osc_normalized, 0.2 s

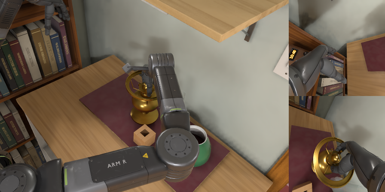R 603 -285 175, -1 0 -100, 87 49 -1, 53, tips 14 14 124, 23 84 125, 6 82 125, -10 41 62, -21 40 56. L 598 83 351, 0 0 -100, -100 0 0, 96, tips 15 12 123, 21 -106 124, 4 -106 125, -13 -107 122, -28 -104 102. Base. Camera -61 -502 850, 66 22 -72, 38 -92 5

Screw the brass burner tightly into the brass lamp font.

[0.001, 0.001, -0.003, -0.011, 0.001, -0.501, 0.21, 0.001, 0.016, -0.003, 0.002, -0.015, -0.002, 0.000, -0.018, -0.002, 0.000, 0.000, -0.011, 0.000, -0.003, -0.006, 0.000, 0.000, 0.000, 0.000, 0.000, 0.000, -1.00, 0.000, 0.000, 0.000, 0.000, 0.000, 0.000, 0.000, 0.000, 0.000, 0.000, 0.000, 0.000, 0.000, 0.000, 0.000, 0.000, 0.000, 0.000]
